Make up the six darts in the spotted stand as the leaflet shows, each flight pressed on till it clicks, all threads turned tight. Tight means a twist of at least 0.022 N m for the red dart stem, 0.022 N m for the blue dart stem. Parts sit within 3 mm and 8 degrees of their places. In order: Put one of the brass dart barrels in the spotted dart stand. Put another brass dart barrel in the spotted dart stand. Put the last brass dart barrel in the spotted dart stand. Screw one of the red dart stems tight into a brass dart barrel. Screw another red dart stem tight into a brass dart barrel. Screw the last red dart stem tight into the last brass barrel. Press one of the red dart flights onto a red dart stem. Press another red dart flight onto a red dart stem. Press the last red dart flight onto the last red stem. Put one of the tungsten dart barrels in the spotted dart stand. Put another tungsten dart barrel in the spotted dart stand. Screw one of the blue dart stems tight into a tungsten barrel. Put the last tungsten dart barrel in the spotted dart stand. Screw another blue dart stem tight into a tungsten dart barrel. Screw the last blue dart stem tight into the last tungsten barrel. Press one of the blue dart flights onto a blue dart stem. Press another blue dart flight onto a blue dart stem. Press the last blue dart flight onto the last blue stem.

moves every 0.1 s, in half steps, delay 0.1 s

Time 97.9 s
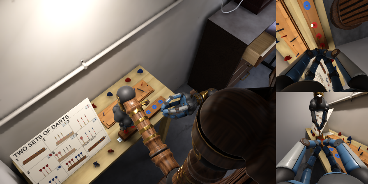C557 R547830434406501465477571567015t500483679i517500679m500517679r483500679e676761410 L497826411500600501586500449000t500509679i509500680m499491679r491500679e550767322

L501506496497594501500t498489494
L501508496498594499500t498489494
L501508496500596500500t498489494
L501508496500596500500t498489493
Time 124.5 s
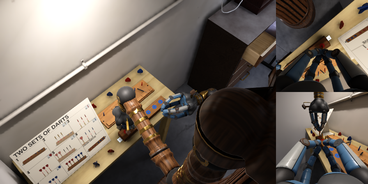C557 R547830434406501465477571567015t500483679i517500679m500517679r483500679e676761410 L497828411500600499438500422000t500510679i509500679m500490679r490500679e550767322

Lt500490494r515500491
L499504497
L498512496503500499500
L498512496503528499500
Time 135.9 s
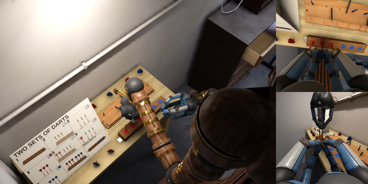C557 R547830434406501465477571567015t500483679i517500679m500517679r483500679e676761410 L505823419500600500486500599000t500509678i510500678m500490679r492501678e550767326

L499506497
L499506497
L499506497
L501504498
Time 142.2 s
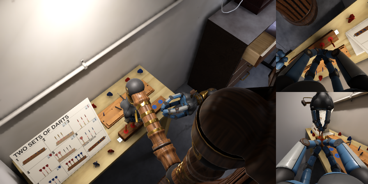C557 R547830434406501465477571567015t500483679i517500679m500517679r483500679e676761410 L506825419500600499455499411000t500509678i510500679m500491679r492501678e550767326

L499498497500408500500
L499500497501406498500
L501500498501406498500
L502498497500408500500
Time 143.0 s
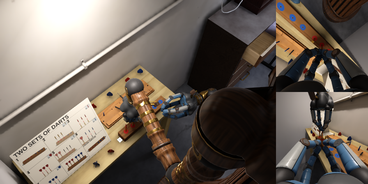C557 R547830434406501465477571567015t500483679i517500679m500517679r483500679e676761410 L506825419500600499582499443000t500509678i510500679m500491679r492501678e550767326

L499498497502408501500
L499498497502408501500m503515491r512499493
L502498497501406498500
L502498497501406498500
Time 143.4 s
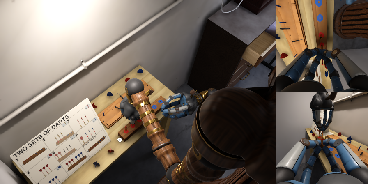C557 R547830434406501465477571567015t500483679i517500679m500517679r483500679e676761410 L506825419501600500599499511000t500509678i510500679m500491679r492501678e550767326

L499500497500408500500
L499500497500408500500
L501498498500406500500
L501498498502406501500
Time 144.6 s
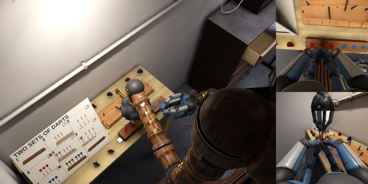C557 R547830434406501465477571567015t500483679i517500679m500517679r483500679e676761410 L506826420500600500508500600000t500509678i510500678m500491679r492501678e550767326

L499506494500594500500
L498508496500596500500
L501506496500596500500
L501506496498596499500
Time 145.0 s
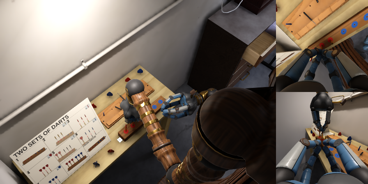C557 R547830434406501465477571567015t500483679i517500679m500517679r483500679e676761410 L506826420500600501571500570000t500509678i510500678m500491679r492501678e550767325

L501506496498596499500
L501506496500596500500
L501506496500596500500
L501506496498596499500
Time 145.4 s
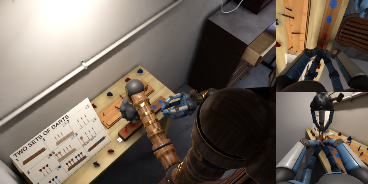C557 R547830434406501465477571567015t500483679i517500679m500517679r483500679e676761410 L506826420500600500600500506000t500509678i510500678m500491679r492501678e550767326

L501506496498596499500
L501506496500596500500
L501506496500596500500
L502506494498596499500
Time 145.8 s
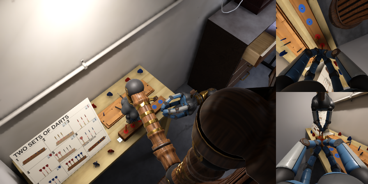C557 R547830434406501465477571567015t500483679i517500679m500517679r483500679e676761410 L506826420500600500579500439000t500509678i510500678m500491679r492501678e550767326

L502506494498594499500
L501506496500594500500
L499506494500596500500
L499506494499596502500
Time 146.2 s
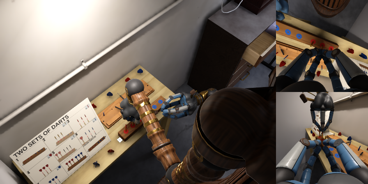C557 R547830434406501465477571567015t500483679i517500679m500517679r483500679e676761410 L506826420500600500520500402000t500509678i510500678m500491679r492501678e550767326

L501506496499596502500
L501506496498596499500
L501506496498596499500
L501506496500596500500
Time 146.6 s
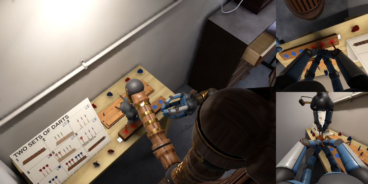C557 R547830434406501465477571567015t500483679i517500679m500517679r483500679e676761410 L506826420500600500451500413000t500509678i510500678m500491679r492501678e549767326

L502506494500594500500
L502506494500594500500
L501506496499596502500
L499506494499596502500
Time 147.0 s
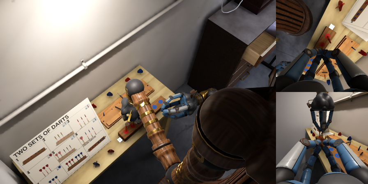C557 R547830434406501465477571567015t500483679i517500679m500517679r483500679e676761410 L506826420500600500406500466000t500509678i510500678m500491679r492501678e550767326

L499506494500596500500
L501506496500596500500
L501506496500596500500
L501506496500596500500
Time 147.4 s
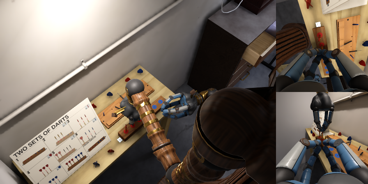C557 R547830434406501465477571567015t500483679i517500679m500517679r483500679e676761410 L505826420500600500407500536000t500509678i510500678m500491679r492501678e550767326

L501506496500594500500
L502506494500588500500
L502506494500556500500
hold
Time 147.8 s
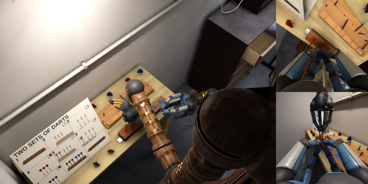C557 R547830434406501465477571567015t500483679i517500679m500517679r483500679e676761410 L506826420500600500442500582000t500509678i510500678m500491679r492501678e550767325

L499506494500504500500
hold
hold
L501500496
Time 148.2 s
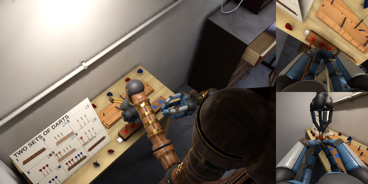C557 R547830434406501465477571567015t500483679i517500679m500517679r483500679e676761410 L506826419500600500444499583000t500509678i510500678m500491679r492501678e550767325

L501494496500496500500
L499494497500462500500
L501496498500426500500
L501498498500410500500
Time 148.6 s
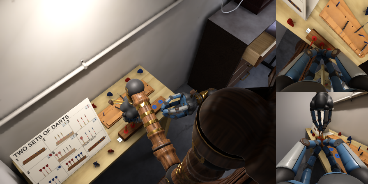C557 R547830434406501465477571566015t500483679i517500679m500517679r483500679e676761410 L506825419500600500422500563000t500509678i510500679m500490679r492501678e550767326

L499498497500406500500
L499498497500406500500
L499500497500406500500
L499500497500408500500
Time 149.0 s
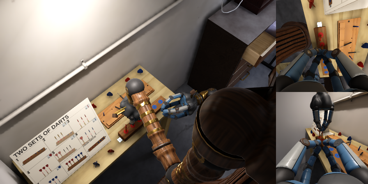C557 R547830434406501465477571567015t500483679i517500679m500517679r483500679e676761410 L506825419500600499400500496000t500509678i510500679m500490679r492501678e549767326

L499498497500408500500
L501498498500406500500
L501500498502406501500
L501500496502408501500
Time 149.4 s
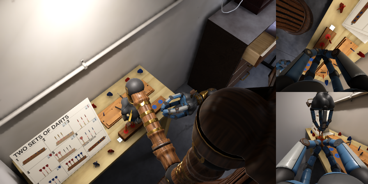C557 R547830434406501465477571566015t500483679i517500679m500517679r483500679e676761410 L506825420500600500427499432000t500509678i510500679m500490679r492501678e549767326

L501498496500408500500
L499498497501406498500
L498500499501406498500
L499500497500408500500
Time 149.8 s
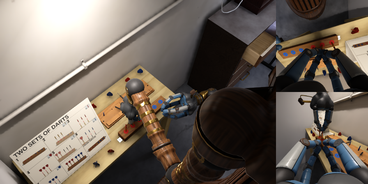C557 R547830434406501465477571567015t500483679i517500679m500517679r483500679e676761410 L506825419500600500490500401000t500509678i510500679m500490679r492501678e549767326

L499498497500408500500
L502498497500408500500
L502498497500406500500
L499498497500406500500
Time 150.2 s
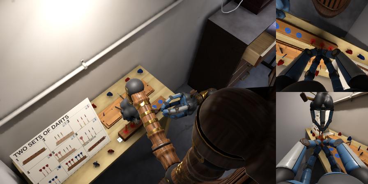C557 R547830434406501465477571567015t500483679i517500679m500517679r483500679e676761410 L506825419500600499557499418000t500509678i510500679m500490679r492501678e549767326

L499500497501408498500
L499500497501408498500
L499498497500406500500
L501498498500406500500
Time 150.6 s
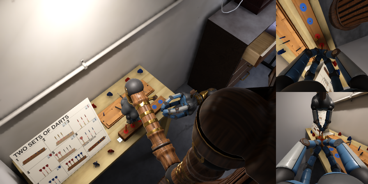C557 R547830434406501465477571567015t500483679i517500679m500517679r483500679e676761410 L505825419501600500597499476000t500509678i510500679m500490679r492501678e549767326

L502498497502408501500
L501500496502408501500
L499500497500406500500
L501498498500406500500
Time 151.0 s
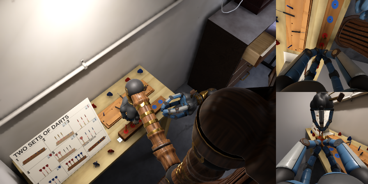C557 R547830434406501465477571567015t500483679i517500679m500517679r483500679e676761410 L506826419500600500589500545000t500509678i510500679m500490679r492501678e550767326

L501498498500408500500
L499498497501408498500
L499498497502408501500
L502498497502406501500
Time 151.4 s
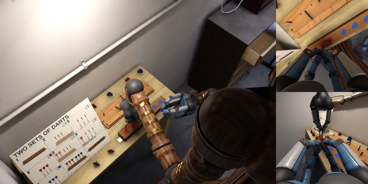C557 R547830434406501465477571566015t500483679i517500679m500517679r483500679e676761410 L505825419500600500538500592000t500509678i510500679m500490679r492501678e550767326

L502500497500406500500
L499504497500428500500
L499508497500468500500
L501510498500514500500
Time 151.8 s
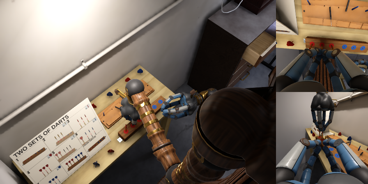C557 R547830434406501465477571567015t500483679i517500679m500517679r483500679e676761410 L506826419500600500488500599000t500509678i510500678m500490679r492501678e550767325

L501508498500560500500t501490494i485499491m502516490r512498493
L501506496500586500500
L499506494500594500500
L501508496500596500500
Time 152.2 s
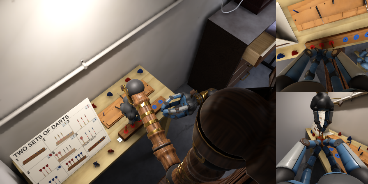C557 R547830434406501465477571567015t500483679i517500679m500517679r483500679e676761410 L506826420500600500542500591000t500509678i510500678m500490679r492500678e550767325

L501508496500596500500
L501506496498596499500
L501506496498596499500
L501508496500596500500
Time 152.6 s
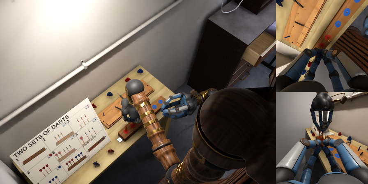C557 R547830434406501465477571567015t500483679i517500679m500517679r483500679e676761410 L506826420500600500591500541000t500509678i510500678m500490679r492500678e549767326

L501506496500596500500
L502506494498596499500
L501508496498596499500
L501506496500596500500
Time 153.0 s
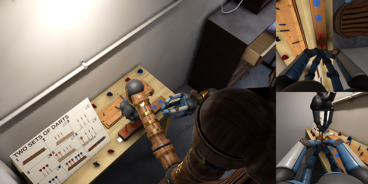C557 R547830434406501465477571567015t500483679i517500679m500517679r483500679e676761410 L506826420500600500596500471000t500508678i510500678m500490679r492500678e549767326

L501506496500596500500
L501506496498594499500
L501506496498594499500
L501506496500596500500
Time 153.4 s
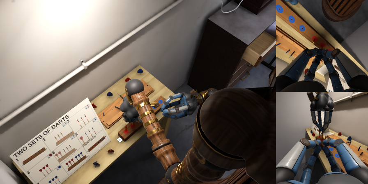C557 R547830434406501465477571567015t500483679i517500679m500517679r483500679e676761410 L506826420500600500553500415000t500508678i510500678m500490679r492500678e549767326

L501506496500596500500
L502506494499596502500
L502506494499596502500
L501506496498596499500
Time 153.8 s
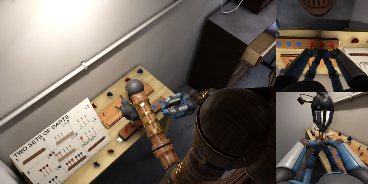C557 R547830434406501465477571567015t500483679i517500679m500517679r483500679e676761410 L506826420500600500485500401000t500508678i510500678m500490679r492500678e549767326

L501506496498596499500
L501506496500594500500
L501506496500594500500
L501506496499596502500
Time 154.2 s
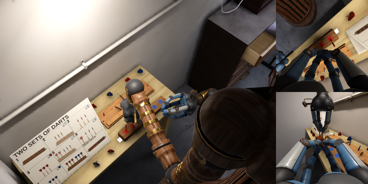C557 R547830434406501465477571567015t500483679i517500679m500517679r483500679e676761410 L506826420500600500418500442000t500508678i510500678m499490679r492500678e549767326

L502506494499596502500
L502506494500596500500
L499506494500596500500
L501506496500596500500
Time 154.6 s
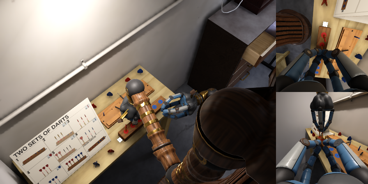C557 R547830434406501465477571567015t500483679i517500679m500517679r483500679e676761410 L506826420500600500400500501000t500508678i510500678m499490679r492500678e549767326

L501506496500596500500
L501506496500596500500t501490494m503516490r512500493
L501506496500594500500
L501506496500588500500
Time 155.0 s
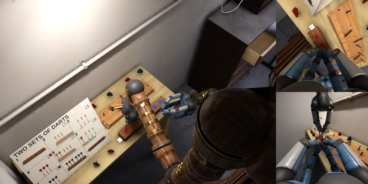C557 R547830434406501465477571567015t500483679i517500679m500517679r483500679e676761410 L506826420500600500425500566000t500508678i510500678m500490679r492501678e549767326

L501506496500556500500
hold
L501506496500504500500
hold
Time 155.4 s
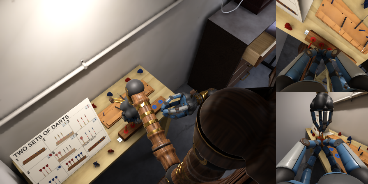C557 R547830434406501465477571567015t500483679i517500679m500517679r483500679e676761410 L506826420500600500444500583000t500508678i510500678m500490679r492501678e549767325

hold
L501500496
L499494494500496500500
L501494496500462500500
L499496497500426500500
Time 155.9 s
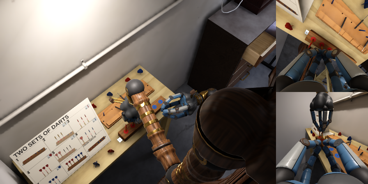C557 R547830434406501465477571566015t500483679i517500679m500517679r483500679e676761410 L506826419500600500439500579000t500508678i510500678m500490679r492501678e549767325

L499498497500410500500
L499498497500406500500
L501498498500406500500
L501500498500406500500
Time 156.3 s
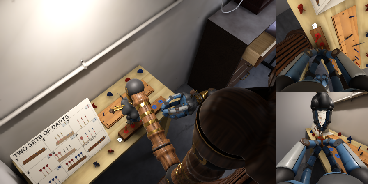C557 R547830434406501465477571567015t500483679i517500679m500517679r483500679e676761410 L506826419500600500403500523000t500508678i510500678m500490679r492501678e549767326

L499500497500408500500
L499498497500408500500
L499498497500406500500m504517490r512498493
L499500497500406500500
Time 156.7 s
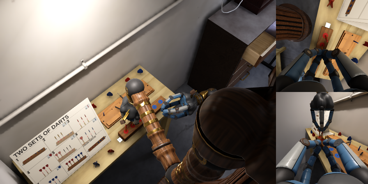C557 R547830434406501465477571567015t500483679i517500679m500517679r483500679e676761410 L506826419500600499411500454000t500508678i510500678m500490679r492501678e549767326

L499500497500408500500
L501498498500408500500
L501498498500408500500
L501500496500406500500
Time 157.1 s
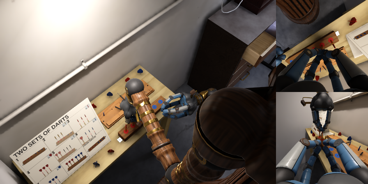C557 R547830434406501465477571567015t500483679i517500679m500517679r483500679e676761410 L506826420500600499472499404000t500508678i510500679m500490679r492500678e549767326

L501500496500406500500
L501498498500408500500
L501498498502408501500
L499500497502408501500
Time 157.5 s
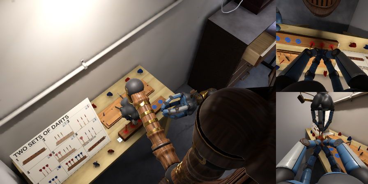C557 R547830434406501465477571567015t500483679i517500679m500517679r483500679e676761410 L506826420500600499533499406000t500508678i510500679m500490679r492500678e549767326

L501500496501406498500
L499498497501406498500
L499498497500408500500
L501498498500408500500
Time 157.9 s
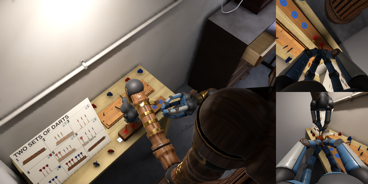C557 R547830434406501465477571567015t500483679i517500679m500517679r483500679e676761410 L505826419501600500587499451000t500508678i510500679m500490679r492500678e549767326

L501498498500406500500
L499498497500406500500
L501500496502408501500
L501500496502408501500
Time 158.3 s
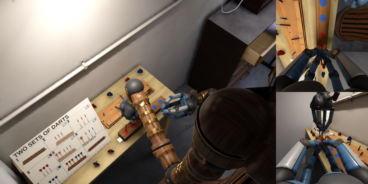C557 R547830434406501465477571566015t500483679i517500679m500517679r483500679e676761410 L506826419500600500596500528000t500508678i510500679m500490679r492500678e549767326

L499498497501406498500
L499498497501406498500
L501498498500408500500
L501498498500408500500
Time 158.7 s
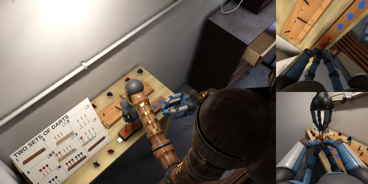C557 R547830434406501465477571567015t500483679i517500679m500517679r483500679e676761410 L506826419501600500561499579000t500508678i510500679m500490679r492500678e549767325

L499498497500406500500
L501500496500406500500
L501502498502428501500t501491495i486500492m504518489r512500494
L501508498502466501500
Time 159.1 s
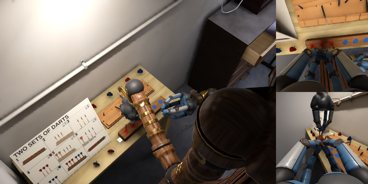C557 R547830434406501465477571566015t500483679i517500679m500517679r483500679e676761410 L506826419500600500496500600000t500508678i510500679m500490679r492500678e550767325

L499510497500514500500
L501508496500560500500
L501508496500588500500
L501508496500596500500
